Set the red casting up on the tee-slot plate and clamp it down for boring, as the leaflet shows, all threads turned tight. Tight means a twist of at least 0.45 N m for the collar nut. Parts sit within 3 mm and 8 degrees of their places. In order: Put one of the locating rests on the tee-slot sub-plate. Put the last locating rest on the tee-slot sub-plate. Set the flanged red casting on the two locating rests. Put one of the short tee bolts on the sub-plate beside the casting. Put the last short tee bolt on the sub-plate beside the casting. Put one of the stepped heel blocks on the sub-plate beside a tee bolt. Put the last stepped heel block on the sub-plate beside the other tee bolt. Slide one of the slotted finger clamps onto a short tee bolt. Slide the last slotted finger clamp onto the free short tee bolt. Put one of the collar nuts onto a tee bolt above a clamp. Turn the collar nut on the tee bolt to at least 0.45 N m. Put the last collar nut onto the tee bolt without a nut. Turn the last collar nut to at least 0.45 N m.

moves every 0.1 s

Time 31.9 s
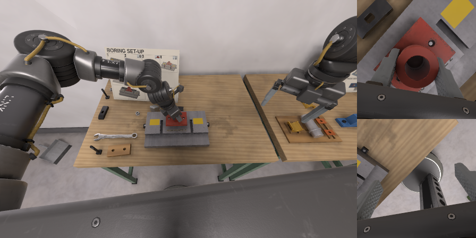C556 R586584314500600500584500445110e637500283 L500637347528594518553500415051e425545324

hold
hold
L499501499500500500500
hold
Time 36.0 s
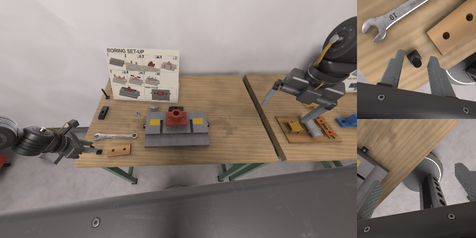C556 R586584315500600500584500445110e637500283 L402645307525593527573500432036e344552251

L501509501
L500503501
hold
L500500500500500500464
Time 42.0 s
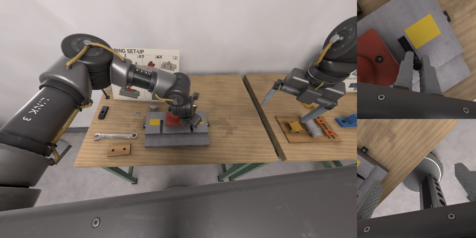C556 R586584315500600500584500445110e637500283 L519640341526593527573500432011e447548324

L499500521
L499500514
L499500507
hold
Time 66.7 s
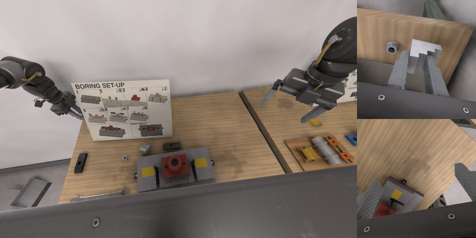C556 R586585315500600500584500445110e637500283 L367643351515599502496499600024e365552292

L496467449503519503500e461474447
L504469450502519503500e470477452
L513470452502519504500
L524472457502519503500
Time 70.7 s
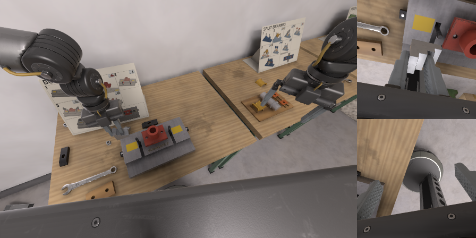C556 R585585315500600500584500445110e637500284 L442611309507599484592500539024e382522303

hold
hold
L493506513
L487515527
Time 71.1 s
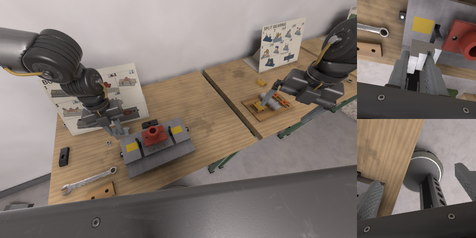C556 R585585315500600500584500445110e637500284 L441613311507599484592500539024e382523303

L485529530
L489539521
L499543500
L509539479501499500500e505527508
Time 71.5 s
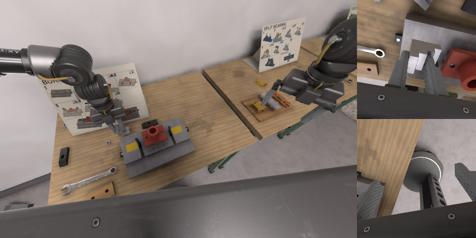C556 R586585315500600500584500445110e638500283 L437627318507598484592500539024e382533305

L514528470
L513518473
L507508485
hold
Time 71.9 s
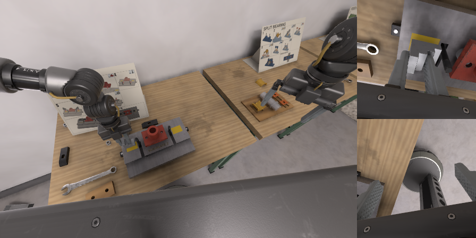C556 R585584315500600500584500445110e637500284 L441636309507599485592500540024e383540309

L500499500
hold
hold
hold
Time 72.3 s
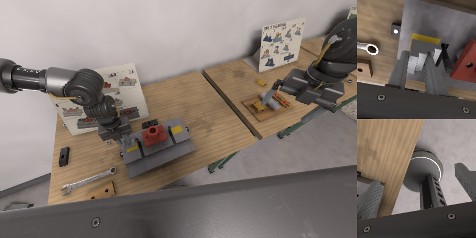C556 R586585315500600500584500445110e637500283 L442636309507599485592500540024e384540308

hold
L501499500
hold
hold
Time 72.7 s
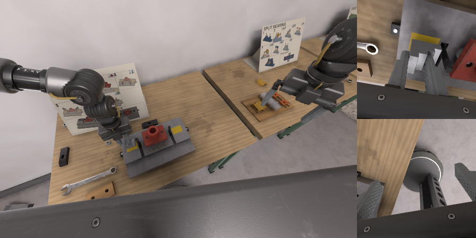C556 R586585315500600500584500445110e637500283 L442636309507599485592500540024e384540308

hold
L500503499
L500508498499499500500
L500510498
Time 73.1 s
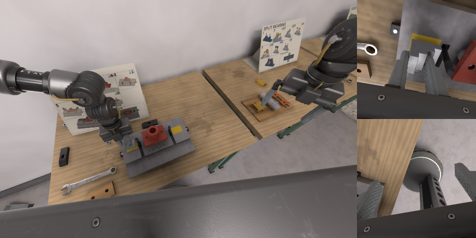C556 R585585315500600500584500445110e637500284 L442639309507598484591500541024e384542309

L501508499
L501506500
L500505500
L500503499
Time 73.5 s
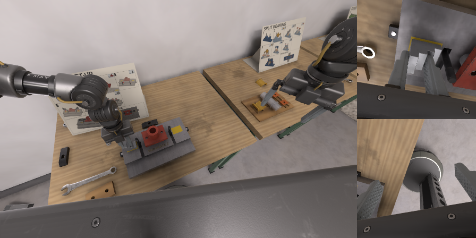C556 R585585315500600500584500445110e637500283 L442642309507598484591500541024e384545309

hold
hold
hold
L500501500500500500511
hold
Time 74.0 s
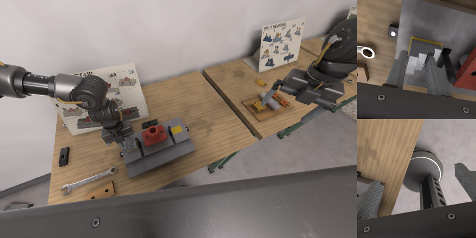C556 R585585315500600500584500445110e637500284 L442642308507598484591500541034e384545309

hold
hold
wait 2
L500486500
L499473501500500500521
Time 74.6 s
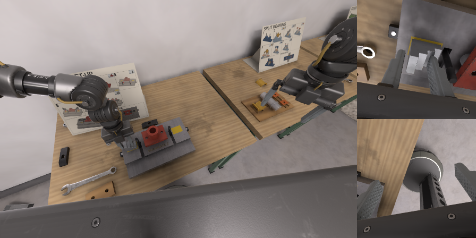C556 R586585315500600500584500445110e637500283 L442640308507598484591500541035e384544309

L497468505501502500500
L495472511502505500500e498475495
L489485522504510500500e499482496
L484498533506515501500
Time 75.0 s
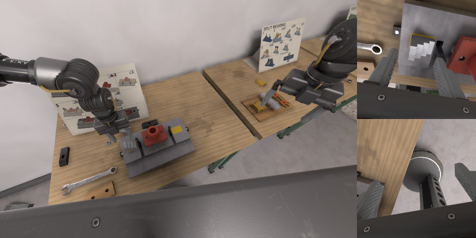C556 R585585315500600500584500445110e637500284 L440630314506599487594499534056e383535307

L482510536506517501500
L483517536506517501500
L484525532507517501500
L486528528507516502500
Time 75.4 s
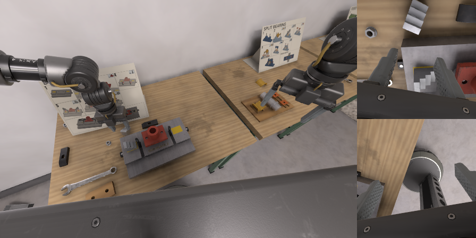C556 R586585315500600500584500445110e637500283 L433636328503600494599498510056e383538307

L489526521505514502500
L493521515504510502500
L497511507503506501500
L499504502
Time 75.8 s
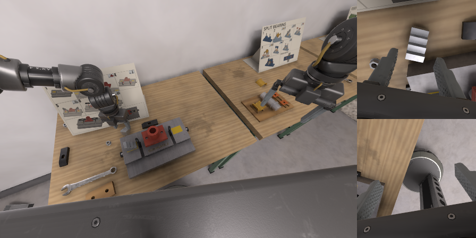C556 R585585315500600500584500445110e637500283 L429645334500600499600500494056e385543309

hold
hold
hold
L500511500500499500500
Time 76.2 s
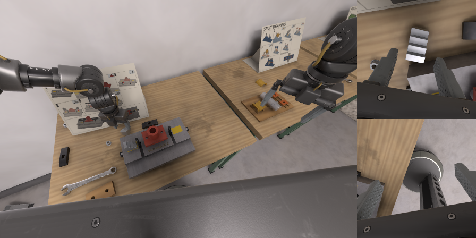C556 R585585315500600500584500445110e637500284 L429645334500600500600500494056e384543309

L500521499500499499500
L500525499
L500522500e503513503
L500520500
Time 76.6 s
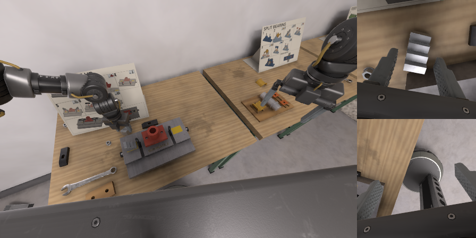C556 R586585315500600500584500445110e637500284 L430654334501600500600499495056e385549310

L500517500
L500510499
hold
hold
L500500500500499500460
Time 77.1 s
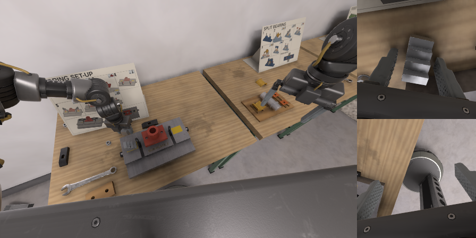C556 R585585315500600500584500445110e637500284 L429658334501600500600499495056e386552310

L500500500500500500460
L501500500500500500460
L501500500500500500460
L500500500500500500468
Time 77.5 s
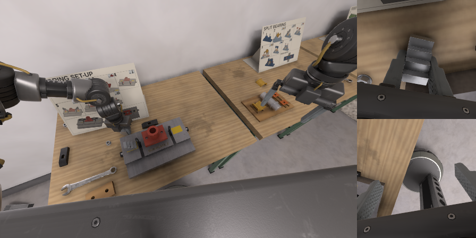C556 R585585315500600500584500445110e637500284 L429658334500600500600500495032e386552310

hold
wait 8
L504491501500496500500
L509483503500492500500
L517479507500487500500
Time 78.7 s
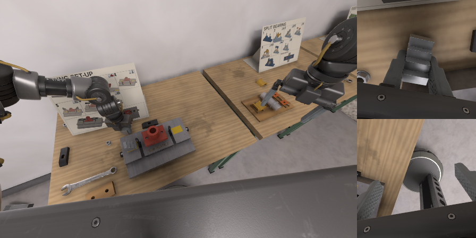C556 R586584315500600500584500445110e637500283 L431655335500600500600500501032e387551311

L524481509500483500500
L526484511500480500500
L527486514500479500500
L525488515500480500500
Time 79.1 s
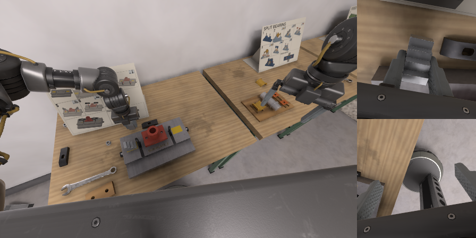C556 R585585315500600500584500445110e637500284 L441649339500600500596500527032e394548315

L525489516500480500500
L526490516500480500500
Re500500500 L527491516500480500500e527497510
L527491515501480500500
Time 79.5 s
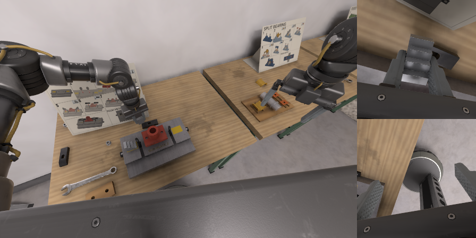C556 R586585315500600500584500445110e637500283 L452645346501600500585500553032e404548319

L526491515501480500500
L526492514500480500500
L527493514500480500500
Re500500500 L528494512500480500500e531499507
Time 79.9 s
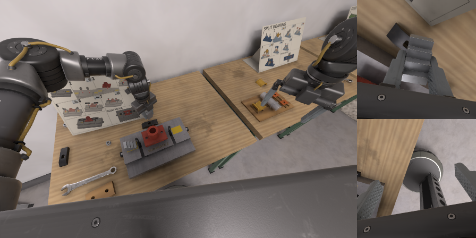C556 R586585315500600500584500445110e637500283 L462642352500600500565500576032e415548322

L530494511500480500500e533492506
Re500499500 L530494509501480500500e533494505
L531494507501480500500
L530495503500480500500
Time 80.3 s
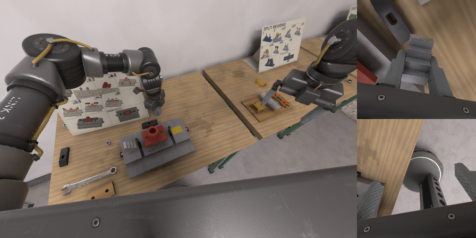C556 R585585315500600500584500445110e637500284 L475641356500600500541500591032e428548324

L530496500500480500500e529496502
L530497494500480500500e527496500
Re500501499 L529498490501480500500e522500500
L526499484500480500500e517499500
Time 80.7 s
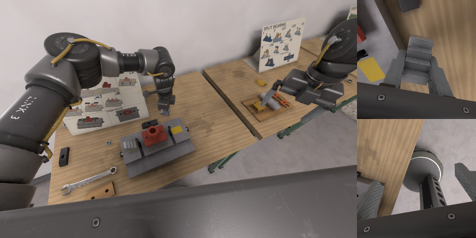C556 R585585315500600500584500445110e637500283 L487640354500600500513500599032e439547325

L524499480500480500500e514498500
L520501476500480500500e510501500
L518502474500480500500e508502500
Re500499500 L515501473500480499500e507498499
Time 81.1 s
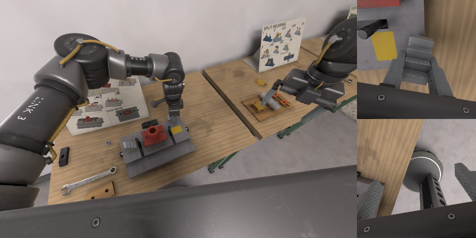C556 R585584315500600500584500445110e637500283 L496640346500600501484499599032e444547324

L513502472500481500500e506500500
L509501476499483500500e503503500
L507501481499487500500e504500500
L503501489499493500500
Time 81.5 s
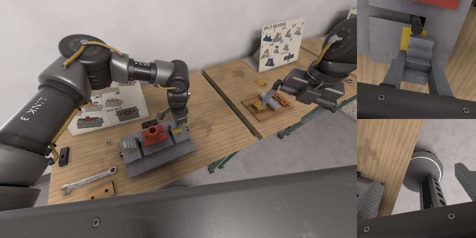C556 R585584315500600500584500445110e637500283 L500641336500600500461500592032e446548324

L501499496500498500500
hold
hold
hold
L500505499
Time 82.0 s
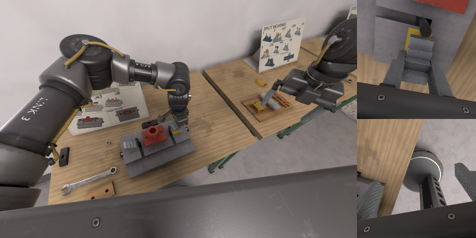C556 R585585315500600500584500445110e637500283 L501642335500600500459500591032e446548324

L500511499
L500513499
L500509500
L500505499
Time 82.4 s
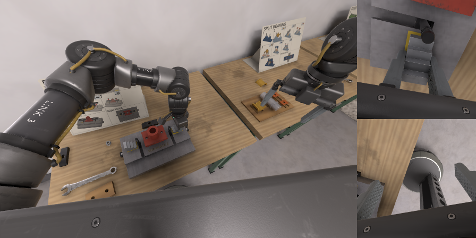C556 R585585315500600500584500445110e637500283 L501647335500600500459500591032e447551324

L500501499
hold
hold
hold
L500500500500500500511
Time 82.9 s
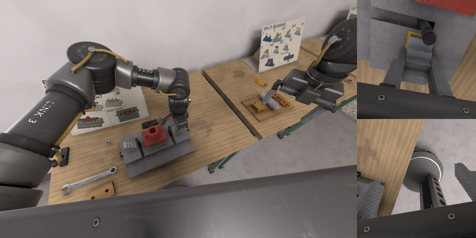C556 R585585315500600500584500445110e637500283 L501647335500600500459500591032e447552324

hold
hold
hold
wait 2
L499486500
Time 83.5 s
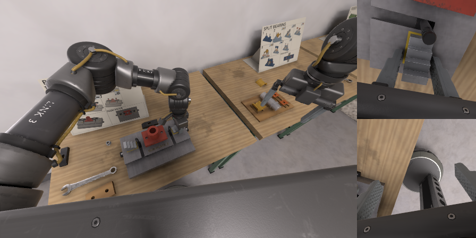C556 R585585315500600500584500445110e637500283 L501647335500600500459500591043e447552324

L498471499
L493464495501503500500e490468500
L484466490501507500513e483461499
L471469485501512500500e474461497
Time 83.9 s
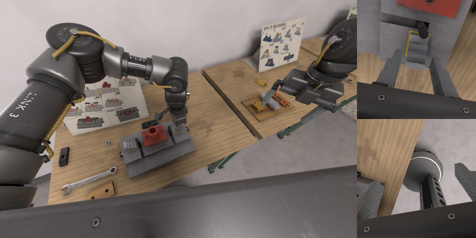C556 R585585315500600500584500445110e637500283 L498634333500600501464499593045e443540324

L460472481501516501500
L452478479501517501500
L448482481501518501500
L447488483501518501500
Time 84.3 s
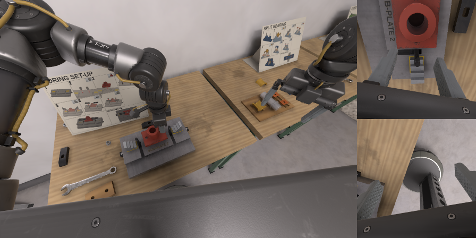C556 R585584315500600500584500445110e637500283 L480624325500600504486496599056e425529322

L446492484501518502500
L445496485501517502500e452491486
L445499486501517502500e451493483
L445501487501518502500
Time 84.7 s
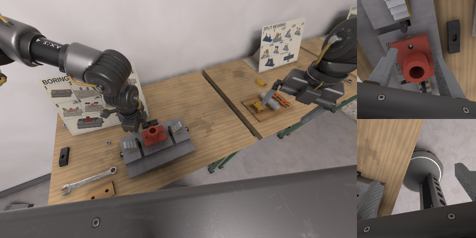C556 R585585315500600500584500445110e637500283 L457622319499600506512494599056e404525316

L444504488501518502500
L444505489501517502500
L445507490501517503500
L444509490501517503500e450509466
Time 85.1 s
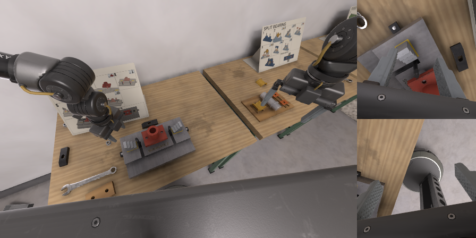C556 R586584315500600500584500445110e637500283 L435624314498600508536493593056e382528305

L445510490501517503500
L445511490501517503500
L445513491501518503500
L446514492501518503500
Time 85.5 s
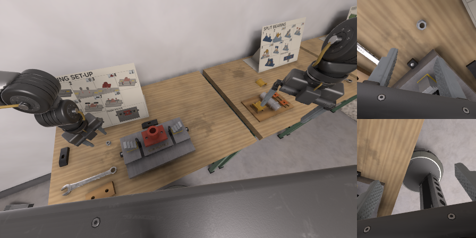C556 R585585315500600500584500445110e637500283 L412629310497599511558493581056e362534287

L446515491501518503500e462516447
L446516491501517503500e467516445
L447517492501517503500e473517447
L448519492501518503500
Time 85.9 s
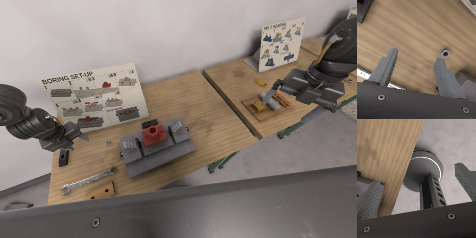C556 R586584315500600500584500445110e637500283 L390636307496599512577495564056e349541265

L449520492502518504500
L449522491501517504500
L451521491501517504500
L459519492501515503500
